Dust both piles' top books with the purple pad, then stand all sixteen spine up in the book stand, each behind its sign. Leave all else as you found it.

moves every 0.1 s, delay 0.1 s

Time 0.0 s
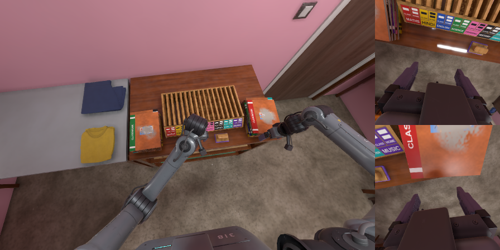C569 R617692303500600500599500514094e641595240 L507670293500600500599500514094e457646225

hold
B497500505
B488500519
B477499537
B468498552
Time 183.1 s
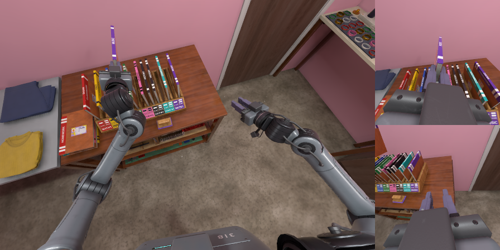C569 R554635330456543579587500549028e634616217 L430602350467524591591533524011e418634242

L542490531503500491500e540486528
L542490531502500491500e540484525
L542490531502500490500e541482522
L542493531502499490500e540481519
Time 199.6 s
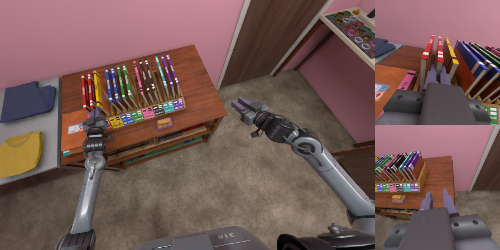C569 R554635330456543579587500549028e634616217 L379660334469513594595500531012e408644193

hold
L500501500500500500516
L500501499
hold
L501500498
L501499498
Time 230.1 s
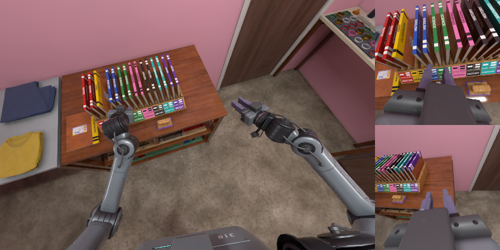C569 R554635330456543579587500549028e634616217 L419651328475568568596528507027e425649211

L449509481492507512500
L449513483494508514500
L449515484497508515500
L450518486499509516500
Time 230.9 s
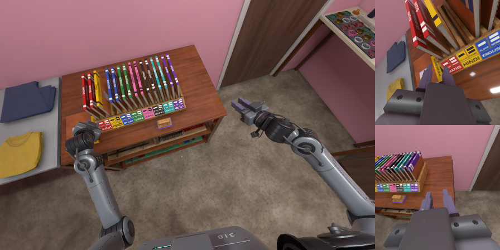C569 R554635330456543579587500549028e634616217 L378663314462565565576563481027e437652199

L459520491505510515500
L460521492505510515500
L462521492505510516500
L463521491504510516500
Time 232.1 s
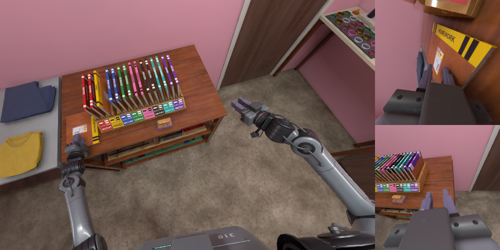C569 R554636330456543579587500549028e634616217 L343689304459536584516593467026e417647187

hold
L502504493
L505504486
L509504476
L511504469
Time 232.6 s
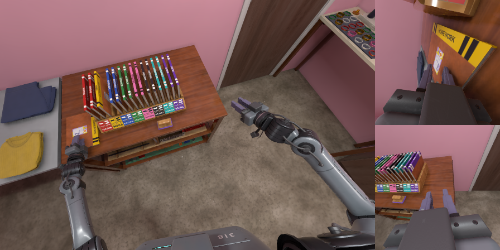C569 R554636330456543579587500549028e634616217 L343689302459536584516593467027e418647184

L512504467e515499473
L512504468
L511504470
L509502474
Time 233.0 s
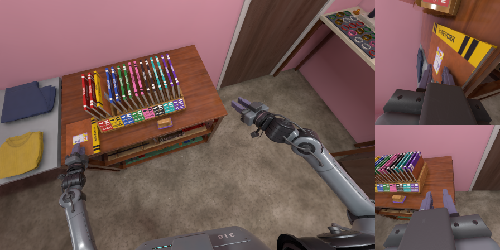C569 R554635330456543579587500549028e634616217 L347689291459536584516593468026e423647173

L506495482
L507488487
L517489485503500501500
L529497478505500502500
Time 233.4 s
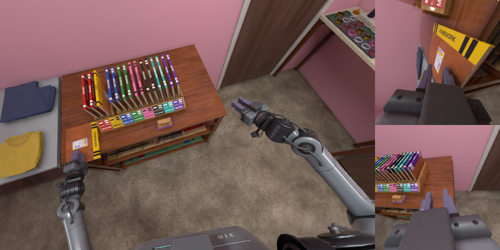C569 R554635330456543579587500549028e634616217 L351687281459537583516593467027e426645165

L536502474506500503500
L535503475507500503500
L525511481510500505500
L515520488514500507500
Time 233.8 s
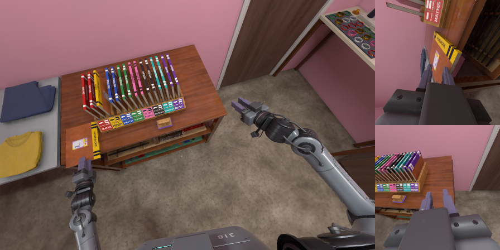C569 R554635330456543579587500549028e634616217 L365687270458528586512596475027e440642155

L507523498517500508500
L501519506516499508500
L495511516510500505500
L492503523
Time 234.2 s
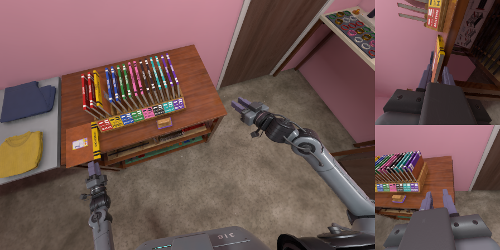C569 R554635330456543579587500549028e634616217 L369695268455503589501600498027e443645162

L493500520500500500500
L496500513
L499500506
hold
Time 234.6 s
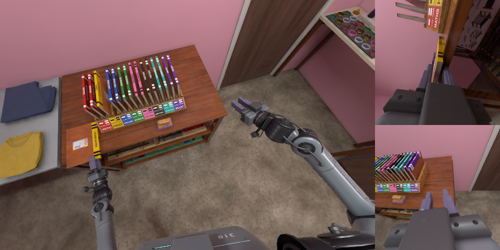C569 R554635330456543579587500549028e634616217 L366696276456499590500600501027e439647168

hold
hold
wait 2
L501501499
hold
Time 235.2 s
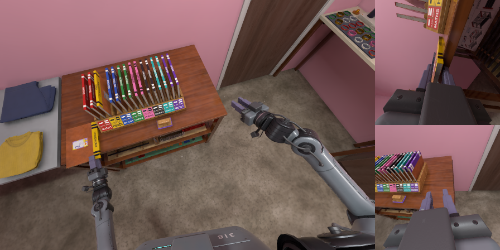C569 R554635330456543579587500549028e634616217 L366696277456500590500600500027e439647169

hold
hold
L500500500500500500472
hold
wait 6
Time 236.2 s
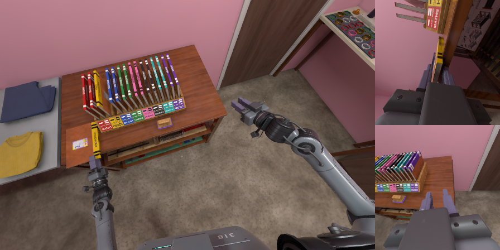C569 R554635330456543579587500549028e634616217 L366697276456500590500600500027e439647169

hold
hold
L500499500e503501502
L500491500
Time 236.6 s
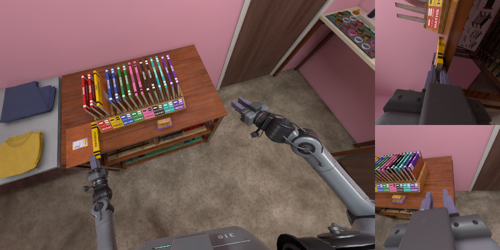C569 R554635330456543579587500549028e634616217 L366696276456500590500600500011e439647168

L500480502500500498500
L498464505503500494500
L497451509505501489500
L497447511505501486500
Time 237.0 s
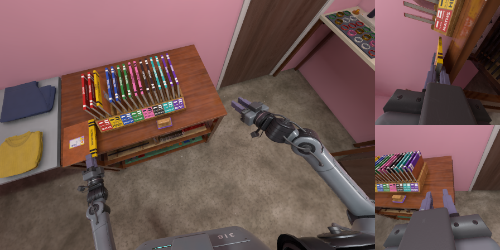C569 R554635330456543579587500549028e634616217 L366686278456504590509600500011e442646166

L497448511506501485500
L498447511506501485500e502500500
L498447511506501485500e499501503
L498447512506501485500e494502505
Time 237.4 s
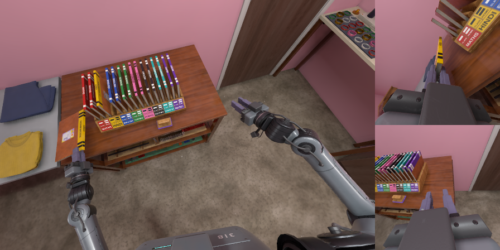C569 R554635330456543579587500549028e634616217 L365663282459511591534594505011e444645163

L498448513506501485500
L499449515506500485500
L502451517506500484500
L504453520506500484500
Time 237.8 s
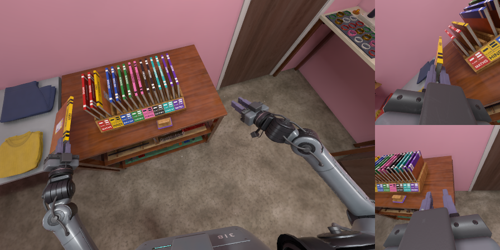C569 R554635330456543579587500549028e634616217 L365641288463515591557581510011e439646166

L506455523506500484500
L508457526506499483500
L511459528505498483500
L514462531505498484500
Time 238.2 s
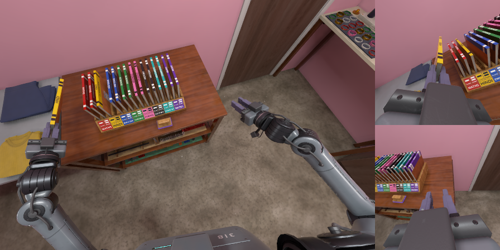C569 R554635330456543579587500549028e634616217 L369622298466520592577562515011e427648176

L516465534505498484500
L518469537504498484500e490500552
L520472539504497484500
L522473541504497484500
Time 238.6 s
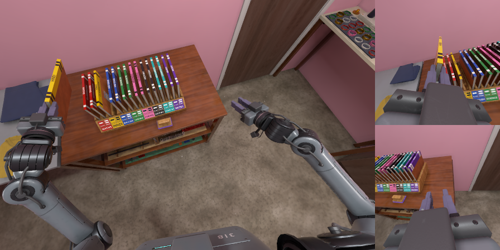C569 R554635330456543579587500549028e634616217 L376608314468525591589540520011e418649196

L523476541504497484500
L522478542504497485500
L522482542504497485500
L519494539503497486500e492489524
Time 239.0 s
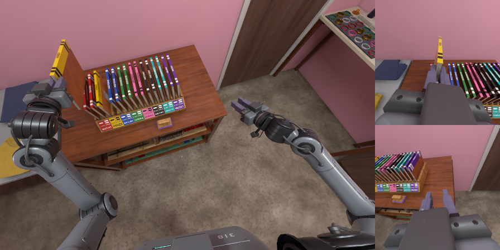C569 R554636330456543579587500549028e634616217 L386599332470530590595516527011e420645220

L515510535502497489500e484492509
L508529526502498493500e482497492
L502543519502499497500e486501483
L498551513501499499500e491503480
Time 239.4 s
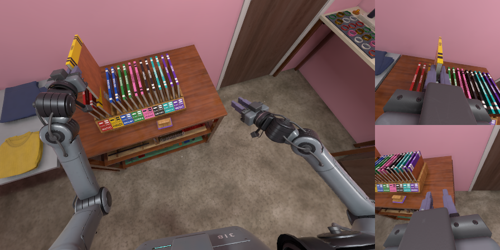C569 R554635330456543579587500549028e634616217 L391606347471533590595500530011e415642226

L497551509e495504482
L497542507e498503487
L497531505500500501500
L498516502
